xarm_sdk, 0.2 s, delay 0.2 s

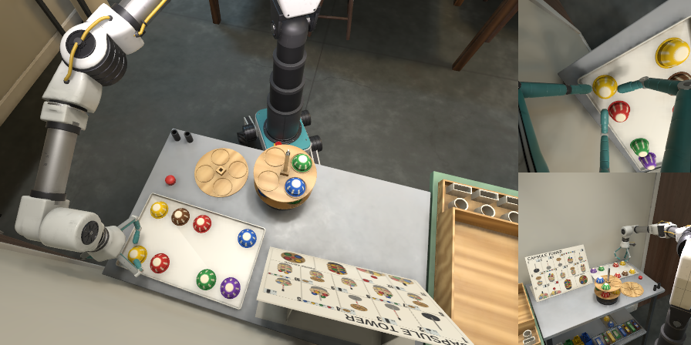R 536 -649 31, 0 0 -100, 5 100 0, 50, tips 0 -31 170, 27 16 170, -27 16 170. Base. Camera 764 -328 879, -40 10 -91, 27 96 -1
arm.set_servo_cartesian([535.9, -649.0, 31.0, -179.9, 0.3, 177.2])
arm.set_gripper_position(241)
arm.move_thumb(0.0, -31.0, 170.0)
arm.move_index(26.8, 15.7, 170.5)
arm.move_middle(-27.5, 15.6, 170.4)
base.move(0.0, 0.0, 0.0)

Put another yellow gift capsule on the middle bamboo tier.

arm.set_servo_cartesian([536.5, -647.3, 2.4, -179.9, -0.3, 177.2])
arm.move_thumb(0.0, -30.8, 170.9)
arm.move_index(26.8, 15.8, 170.4)
arm.move_middle(-27.6, 15.7, 170.3)
